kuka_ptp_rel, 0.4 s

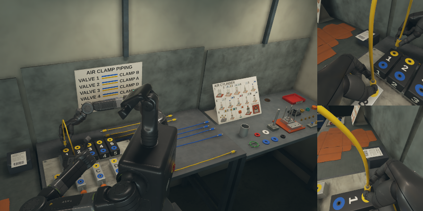R joints 74 62 -81 89 107 -40 17, 540 -243 131, -11 58 -81, 99 17 -1, 2, tips 14 35 124, 16 58 126, 7 45 62, -10 43 56, -22 42 50. L joints 72 15 -92 115 23 -77 127, 410 -120 112, 9 -57 -81, -99 -16 0, 1, tips 16 -35 124, 16 -58 126, 7 -45 62, -10 -43 56, -22 -42 51. Torso joints 333. Base. Camera -203 801 1110, 18 -84 -52, -97 -24 5

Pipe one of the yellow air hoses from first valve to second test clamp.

R: PTP_REL {A1 -2.04, A2 -0.68, A3 0.09, A4 -1.06, A5 0.64, A6 1.61, A7 -2.15}
R: GRIP(0.4)
L: PTP_REL {A1 -1.61, A2 -0.24, A3 -1.30, A4 -1.37, A5 -2.22, A6 1.32, A7 0.50}
L: GRIP(0.0)
L: SET_thumb({thumb_x -0.3, thumb_y 3.1, thumb_z 1.7})
L: SET_index({index_x -0.8, index_y -3.1, index_z 0.9})
